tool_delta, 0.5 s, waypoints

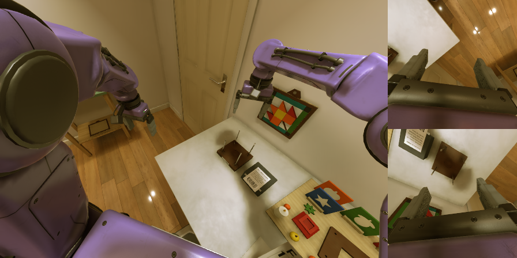R 224 348 415, 0 100 0, -95 0 30, 94. L -210 386 353, 0 100 0, -95 0 30, 94. Base. Camera 714, 0 74 67, 100 0 0

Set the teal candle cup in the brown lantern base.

R553420528500500548468 L501499499500500500500 B500500500
